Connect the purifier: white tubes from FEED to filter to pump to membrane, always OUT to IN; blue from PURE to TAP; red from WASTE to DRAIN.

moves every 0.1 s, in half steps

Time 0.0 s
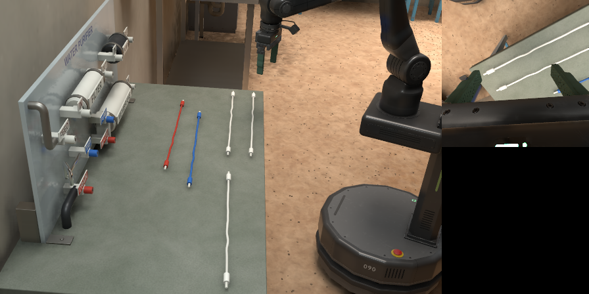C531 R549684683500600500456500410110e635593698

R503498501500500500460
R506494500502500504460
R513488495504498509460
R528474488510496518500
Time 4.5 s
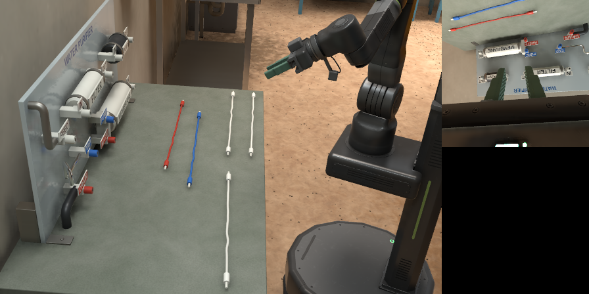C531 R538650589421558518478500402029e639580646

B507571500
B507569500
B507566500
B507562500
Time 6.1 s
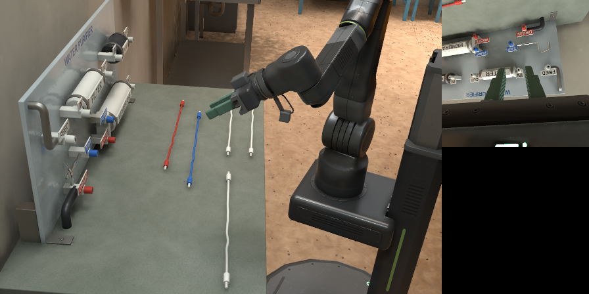C531 R502649531421558518478500402029e601580585

hold
hold
R501504502
R501518502e501518502
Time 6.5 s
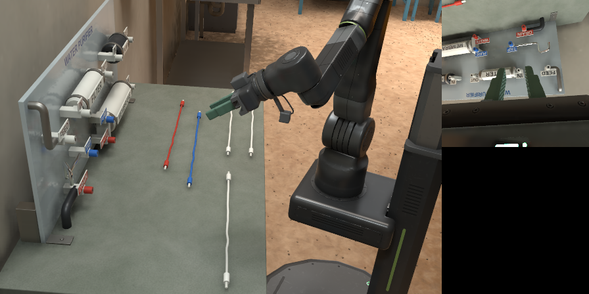C531 R502650531421558518478500402029e601580585

R499534503e501536502
R499546503e500544500
R501552502e498542496
R501548502e499542498
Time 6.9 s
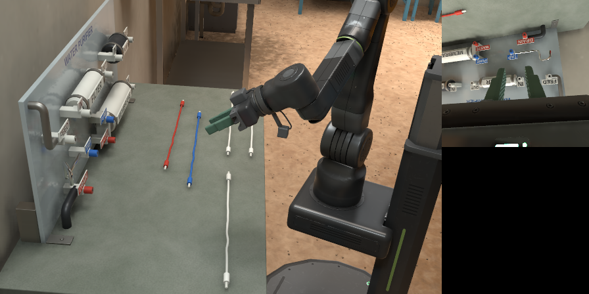C531 R502661531421558518478500402029e601589585

R501540502e500542500
R501536502e501540502
R500532500e501540502
R498520501e502534506
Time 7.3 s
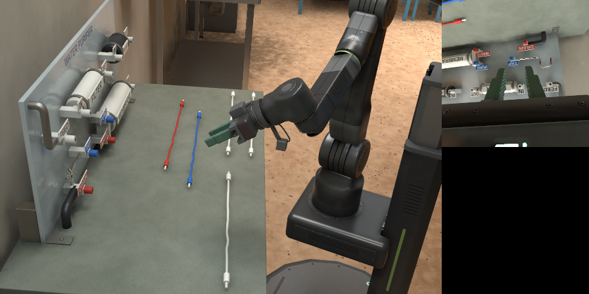C531 R502669531421558518478500402029e601598585

hold
hold
hold
R501502502
hold
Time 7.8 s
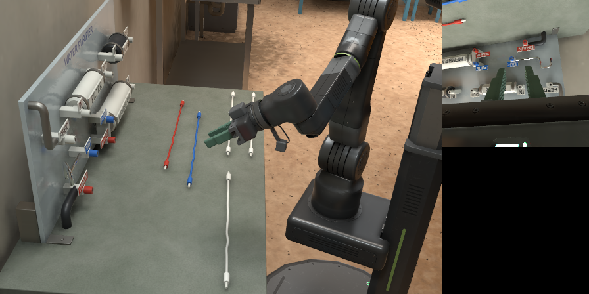C531 R502669531421558518478500402029e601600585

R502504506500504500500
R504510514499512498500
R507522527498524496500
R513536542495536493500
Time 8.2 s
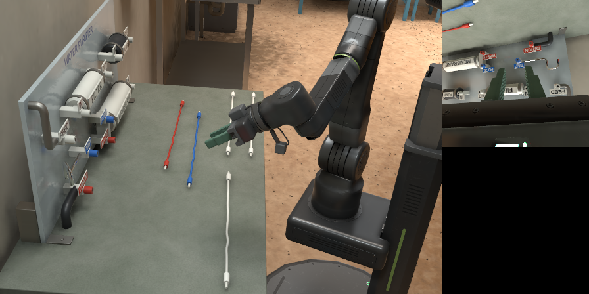C531 R503671534423559525469499405029e600600584

R517548556494550492500
R521558565492560492500
R522564569492564492500
R524566568492566490500
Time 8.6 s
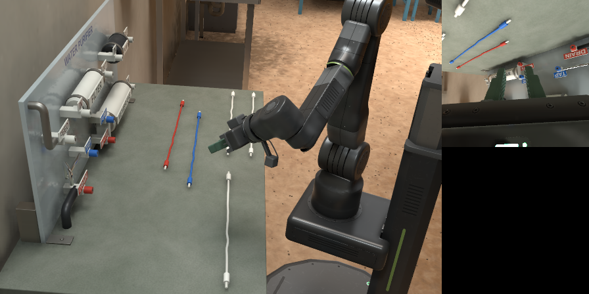C531 R507683547443565550433497426029e595600576

R525566565492568490500
R526564563491568493500
R527562560491566493500
R526558556489564494500
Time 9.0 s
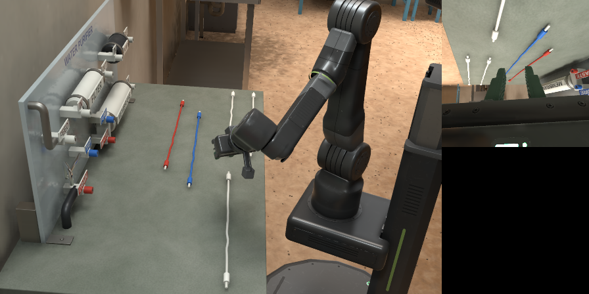C531 R513698561477572565405499468029e585602567

R523552549490558496500
R521546539492548497500
R515540526495532498500
R508530514497516499500
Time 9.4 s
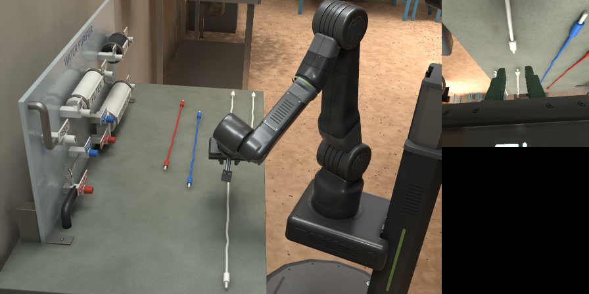C531 R517708569503576565400500504029e577604564

R502518506
R501508502
hold
hold
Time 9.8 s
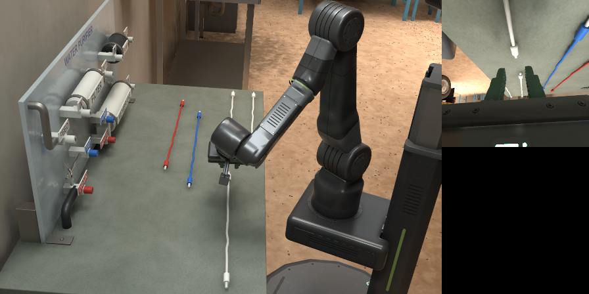C531 R517711570504576564400500506029e575605563

hold
R502514514498496501500
R502532525499492503500
R503546523501494502500
R501550513
